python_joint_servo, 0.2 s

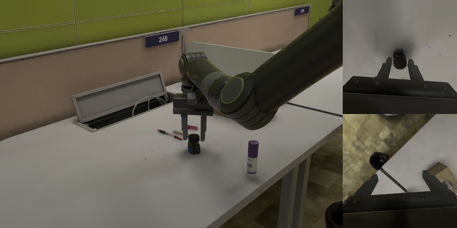R joints 61 -20 58 -3 -116 28, 603 55 1053, 0 0 -100, 0 100 0, 110. L joints 22 40 69 38 -94 -28, 513 511 871, 0 0 -100, 33 94 0, 40. Torso joints 811. Camera -419 686 1316, 92 -11 -37, -13 -99 -3
right.servo_j([1.070, -0.340, 1.010, -0.060, -2.026, 0.485])
right.gripper.move(0.110)
left.servo_j([0.381, 0.703, 1.199, 0.663, -1.646, -0.483])
left.gripper.move(0.040)
torso.move(0.811)

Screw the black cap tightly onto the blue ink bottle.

left.servo_j([0.383, 0.703, 1.194, 0.663, -1.646, -0.014])
